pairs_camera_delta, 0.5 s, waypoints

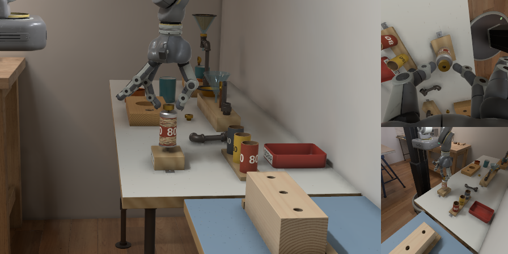R -58 -68 1680, -4 97 24, -98 -8 20, 39, tips 0 -32 176, 30 122 159, 0 30 178, -30 122 159. Camera 1330, 3 -97 -24

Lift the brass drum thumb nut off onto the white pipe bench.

position x=+0 y=+0 z=+0 rotation rx=+0.0 ry=-0.6 rz=-0.1 grip=-15 thumb thumb_x=+0 thumb_y=+7 thumb_z=+1 index index_x=+0 index_y=+2 index_z=-2 middle middle_x=+0 middle_y=-9 middle_z=+0 ring ring_x=+0 ring_y=+3 ring_z=-3
